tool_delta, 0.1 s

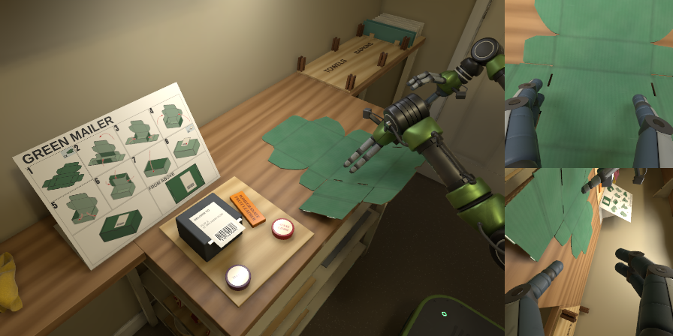R 528 575 969, -93 33 -14, -30 -94 -16, 76, tips 0 -47 145, 12 46 147, -12 46 147. L 331 641 753, -31 92 23, 67 4 74, 126, tips 0 75 145, 12 -74 147, -12 -74 147. Base. Camera 720, 1 68 73, 100 -1 0

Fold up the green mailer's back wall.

R446480534486520493501t500500500i500500500m500500500 L465518519501532501500t500500500 B500500500
